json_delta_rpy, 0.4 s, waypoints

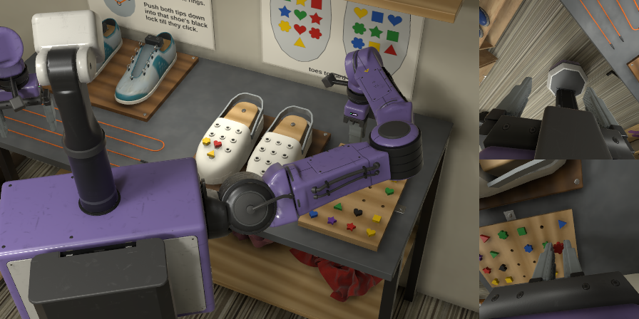R 452 -569 76, 1 0 -100, 82 -57 0, 18. L 438 175 247, 0 0 -100, 0 -100 0, 94. Base. Camera -782 -146 1263, 71 -8 -70, -15 -99 -4

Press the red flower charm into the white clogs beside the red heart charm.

{"right": {"position": {"x": 11.0, "y": 150.9, "z": 48.0}, "rotation": {"roll": 0.0, "pitch": 0.4, "yaw": 0.0}, "grip": 0.00}, "left": {"position": {"x": 0.2, "y": 0.5, "z": -0.2}}, "base": {"forward": 0.2, "left": 0.0, "turn_left": 0.0}}
